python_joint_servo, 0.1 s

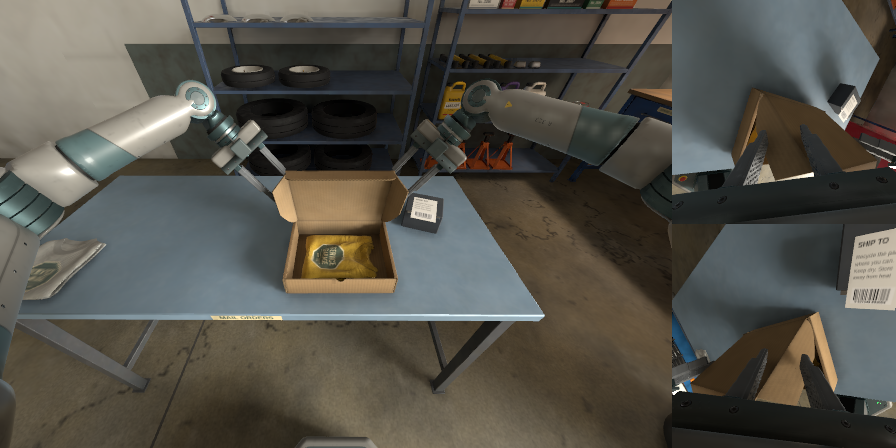R joints 97 42 -92 82 -58 72 -116, 689 -159 213, -1 57 -82, -46 -73 -51, 54. L joints 87 41 -75 84 111 -78 72, 686 145 213, 1 -57 -82, 48 -72 50, 55. Torso joints 649. Base. Head 0 42. Camera 140 0 581, 74 0 -67, 0 -100 0
right.servo_j([1.689, 0.728, -1.597, 1.436, -1.011, 1.248, -2.026])
right.gripper.move(0.054)
left.servo_j([1.520, 0.708, -1.309, 1.472, 1.944, -1.362, 1.258])
left.gripper.move(0.055)
torso.move(0.649)
base.move(0.000, 0.000, 0.000)
head.move(0.001, 0.733)

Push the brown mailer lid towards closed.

right.servo_j([1.689, 0.733, -1.598, 1.454, -1.015, 1.240, -2.015])
left.servo_j([1.518, 0.711, -1.310, 1.490, 1.940, -1.354, 1.272])
